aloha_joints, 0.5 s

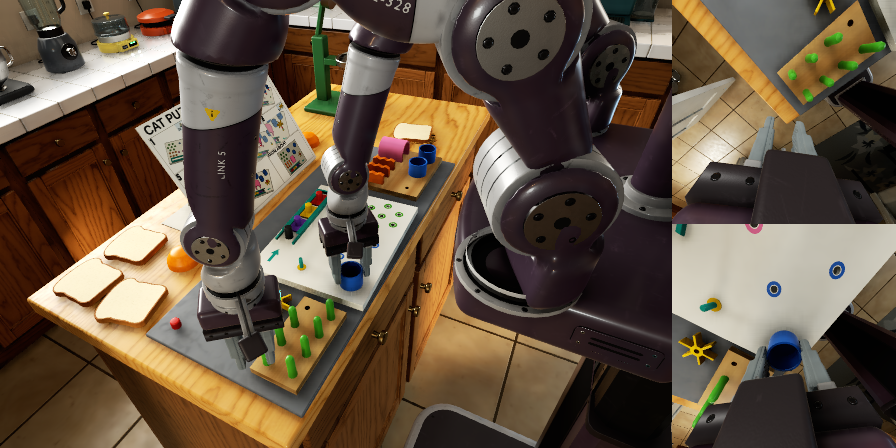R joints -43 42 33 89 0 16 87, 336 68 61, -1 0 -100, -70 -72 1, 45. L joints 26 23 32 110 0 14 -77, 345 330 138, 1 0 -100, -77 -64 -1, 28. Torso joints 924. Base. Camera 56 564 640, 41 -66 -63, -87 -48 -6
[0.458, 0.401, 0.561, 1.927, 0.008, 0.241, -1.343, 0.30, -0.748, 0.725, 0.574, 1.561, 0.008, 0.285, 1.510, 0.48, 0.924, 0.000, 0.000, 0.000]

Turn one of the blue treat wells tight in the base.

[0.457, 0.400, 0.561, 1.928, 0.007, 0.241, -1.341, 0.30, -0.746, 0.725, 0.575, 1.560, 0.009, 0.290, 2.585, 0.45, 0.924, 0.000, 0.000, 0.000]
